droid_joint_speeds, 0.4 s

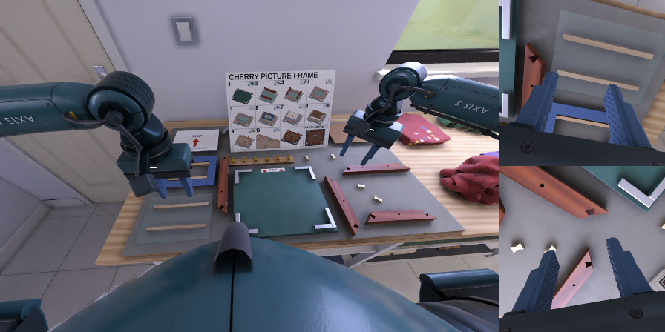R joints 94 67 -92 105 -88 92 -97, 437 -335 977, -1 0 -100, 70 71 0, 49. L joints 101 46 -92 130 -80 90 -97, 327 144 1005, -1 0 -100, 0 100 0, 47. Torso joints 393. Base. Head -4 48. Camera 108 -5 1320, 67 -5 -74, -7 -100 0

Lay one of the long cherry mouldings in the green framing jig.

[-0.12, 0.08, -0.19, -0.67, -0.06, -0.29, 0.26, 0.56, -0.01, 0.01, -0.01, 0.00, -0.01, 0.00, -0.01, 0.58, 0.002, 0.000, 0.000, 0.000, 0.00, 0.00]
